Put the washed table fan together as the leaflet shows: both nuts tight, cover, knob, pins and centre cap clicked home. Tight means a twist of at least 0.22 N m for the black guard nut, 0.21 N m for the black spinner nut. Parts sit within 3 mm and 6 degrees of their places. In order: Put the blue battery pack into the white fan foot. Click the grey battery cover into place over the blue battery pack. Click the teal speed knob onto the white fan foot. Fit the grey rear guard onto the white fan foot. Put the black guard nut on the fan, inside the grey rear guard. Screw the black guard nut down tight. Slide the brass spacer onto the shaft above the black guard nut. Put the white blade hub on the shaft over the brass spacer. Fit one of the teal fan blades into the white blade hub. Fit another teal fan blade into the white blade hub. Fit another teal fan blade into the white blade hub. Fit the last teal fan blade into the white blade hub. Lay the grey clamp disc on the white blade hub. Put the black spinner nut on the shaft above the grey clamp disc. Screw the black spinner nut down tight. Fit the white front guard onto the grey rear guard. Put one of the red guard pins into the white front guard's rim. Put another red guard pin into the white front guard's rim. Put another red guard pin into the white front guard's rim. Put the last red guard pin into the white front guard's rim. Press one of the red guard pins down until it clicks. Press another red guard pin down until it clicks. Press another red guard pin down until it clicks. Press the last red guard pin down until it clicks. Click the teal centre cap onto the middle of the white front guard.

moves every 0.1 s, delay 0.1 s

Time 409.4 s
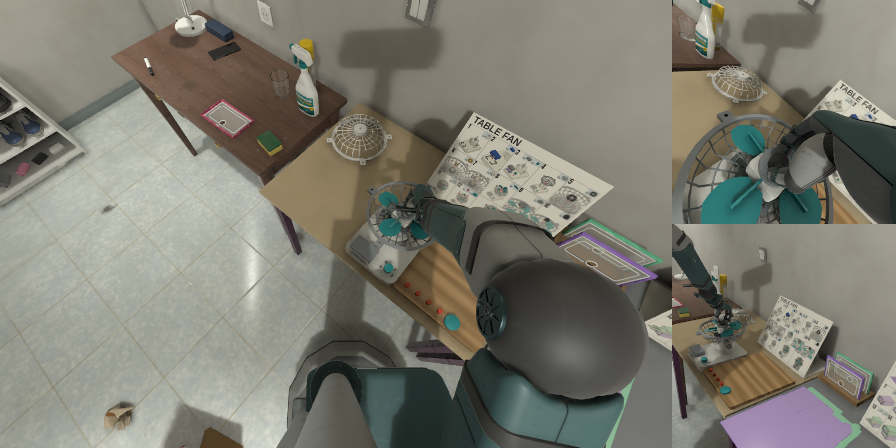C565 R552672342482598509543500590022t515528624i522565625m504565624e542554253 E590565

hold
Rt509530488m500489498
hold
hold
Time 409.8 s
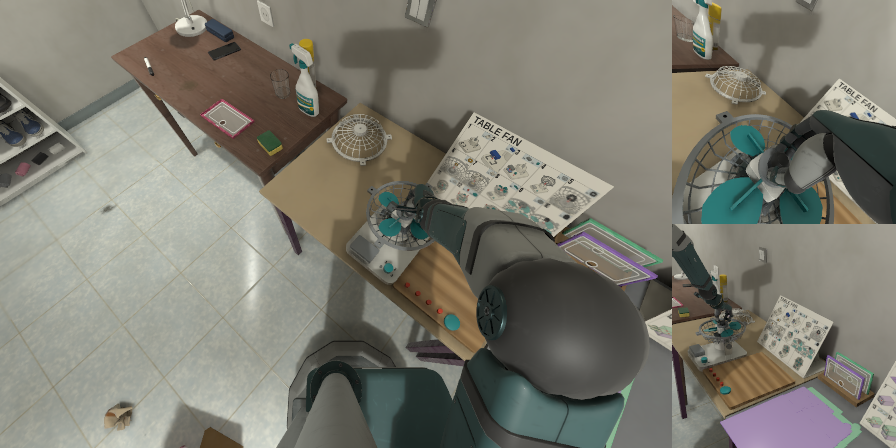C565 R552672342481598510545500590022t515528624i522565625m504565624e542554253 E590565

Rt505516496i499493498m500494499
Rt499500500i500499500m500499500
Rt500498500i500502500m500502500
R501500498500501501500t500497500i500504500m500504500
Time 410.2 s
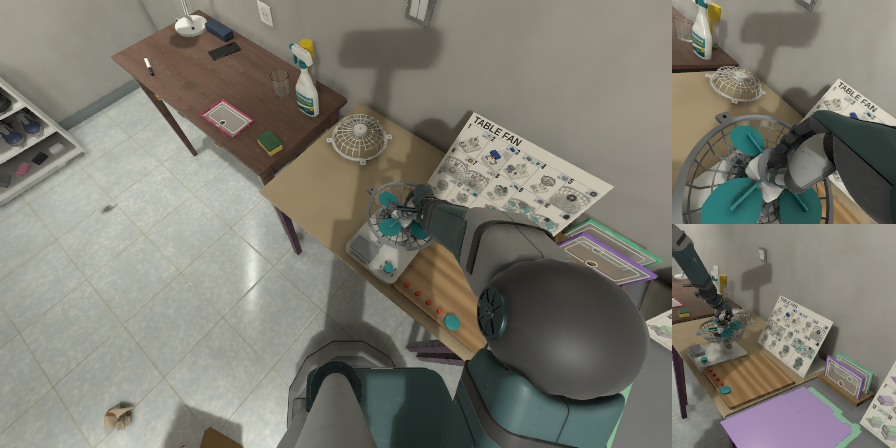C565 R552672342481598510545500589025t515526624i522566625m504565624e542554253 E590565

Rt500490500i500510500m500511501
Rt500490500i499511500m500513501
R499500500t500493500i499508500m500513501
Rt500499500i500502500m500508501
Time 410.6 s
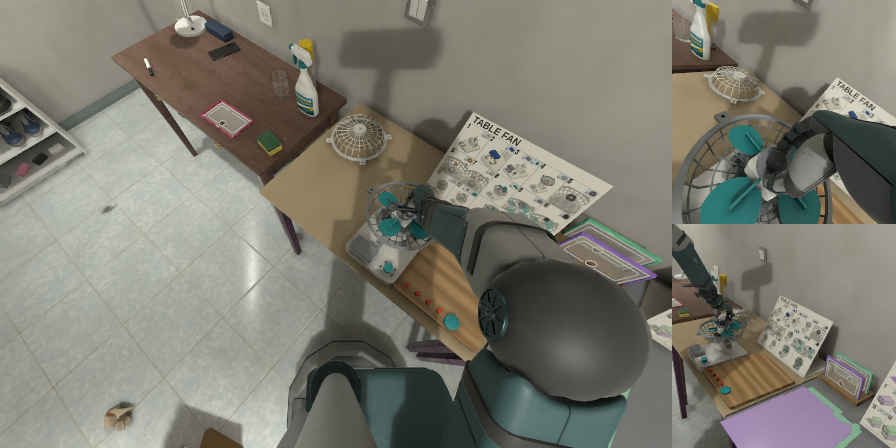C565 R552672342480597510546500589045t515517624i521576625m504577625e542554253 E590565

Ri500499500m500499500
Rm500496500
Rm500495500
hold
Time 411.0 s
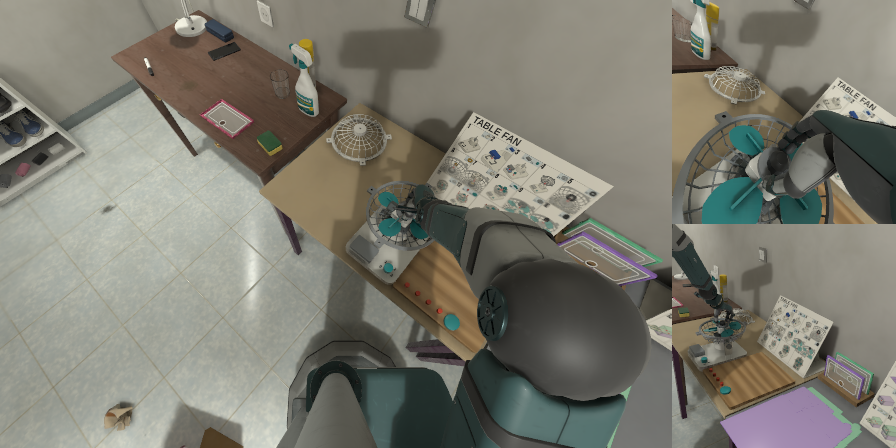C565 R552672342480597510546500589045t515517624i521577625m504578625e542554253 E590565

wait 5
R500500500
R500500500500499499500
R500500500499496497500m500499500
R499500500498492494500m500499500
R498500500498488492500
